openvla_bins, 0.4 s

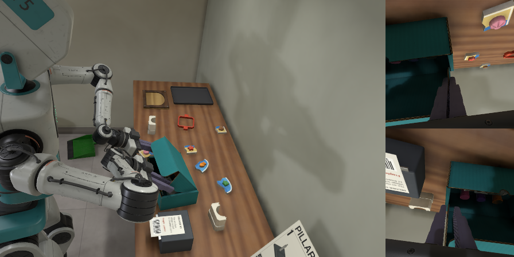R -89 217 1110, 64 45 63, -31 -60 74, 16. L -138 89 1268, 78 26 57, -34 -59 73, 2. Base. Camera 955, 13 -80 -59

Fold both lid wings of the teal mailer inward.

117 137 103 108 91 168 111 128 128 128 128 128 128 0 128 128 128
